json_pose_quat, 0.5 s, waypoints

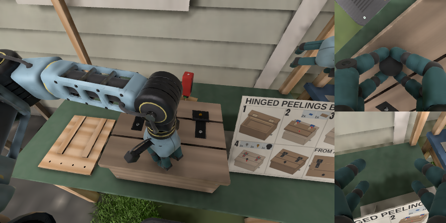R 557 -343 363, 77 -18 -62, -22 -98 1, 65, tips 19 -41 131, 19 41 131, -19 41 131, -19 -41 131. L 302 46 189, -1 0 -100, 64 76 -1, 0, tips 20 7 128, 19 -9 129, -19 -10 129, -19 12 130. Base. Head 8 49. Camera 130 10 580, 65 9 -76, 14 -99 0
{"right": {"position": [0.557, -0.343, 0.363], "rotation": [0.053, 0.894, -0.098, 0.434], "gripper": 0.065, "thumb": [0.019, -0.041, 0.131], "index": [0.019, 0.041, 0.131], "middle": [-0.019, 0.041, 0.131], "ring": [-0.019, -0.041, 0.131]}, "left": {"position": [0.302, 0.046, 0.189], "rotation": [0.002, -0.343, -0.939, 0.002], "gripper": 0.000, "thumb": [0.020, 0.007, 0.128], "index": [0.019, -0.009, 0.129], "middle": [-0.019, -0.010, 0.129], "ring": [-0.019, 0.012, 0.130]}, "base": [0.000, 0.000, 0.000], "head": [0.138, 0.856]}

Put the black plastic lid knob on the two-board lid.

{"right": {"position": [0.557, -0.343, 0.362], "gripper": 0.066}, "left": {"position": [0.304, 0.044, 0.188], "rotation": [0.003, -0.343, -0.939, 0.002], "thumb": [0.019, -0.008, 0.120], "index": [0.019, 0.019, 0.111], "middle": [-0.019, 0.018, 0.111], "ring": [-0.019, -0.019, 0.111]}}
